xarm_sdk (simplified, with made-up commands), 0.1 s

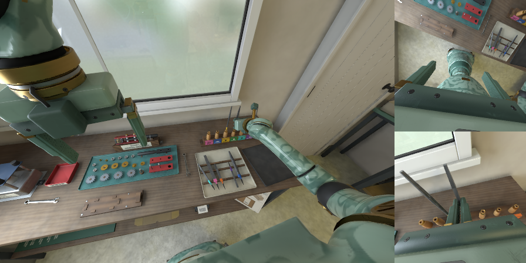R 599 -397 870, 85 -11 -51, -13 -99 0, 5. L 339 86 1156, 1 -1 -100, 0 -100 1, 110. Base. Camera 152 -25 1350, 65 -21 -73, -30 -95 0
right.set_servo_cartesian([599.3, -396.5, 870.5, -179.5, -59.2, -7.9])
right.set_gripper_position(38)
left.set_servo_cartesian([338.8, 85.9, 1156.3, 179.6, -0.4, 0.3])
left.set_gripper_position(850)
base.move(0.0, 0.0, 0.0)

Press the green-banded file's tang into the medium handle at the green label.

right.set_servo_cartesian([599.3, -396.5, 870.1, -179.5, -59.2, -8.0])
right.set_gripper_position(3)
left.set_servo_cartesian([338.8, 86.0, 1156.2, 179.5, -0.4, 0.3])
